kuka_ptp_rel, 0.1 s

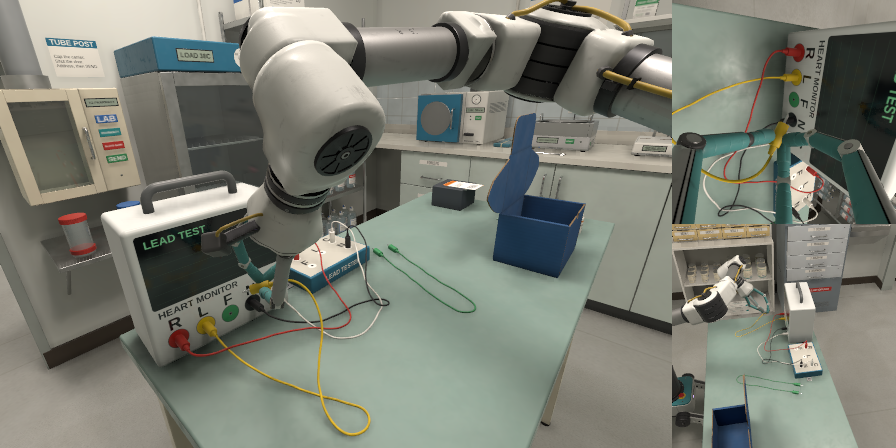R joints 123 19 -99 99 -108 88 -70, 658 4 146, 61 -15 -77, 65 -46 60, 4, tips 0 -18 197, 4 1 199, -3 2 200. Torso joints 218. Base. Camera 291 231 387, 65 -67 -36, -73 -68 -4

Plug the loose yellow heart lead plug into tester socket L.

PTP_REL {A1 1.24, A2 1.96, A3 -1.71, A4 0.78, A5 -1.03, A6 -0.93, A7 -9.84}
GRIP(29.0)
